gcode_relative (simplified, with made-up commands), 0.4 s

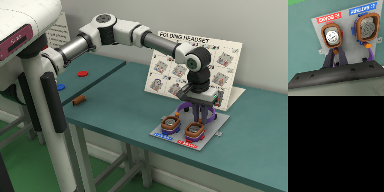R 449 -507 785, 0 0 -100, 32 95 0, 18. Base. Camera -683 -715 1546, 82 29 -49, 27 -96 -10

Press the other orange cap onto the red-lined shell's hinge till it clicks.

G91 G1 X-0.1 Y0.1 Z10.5
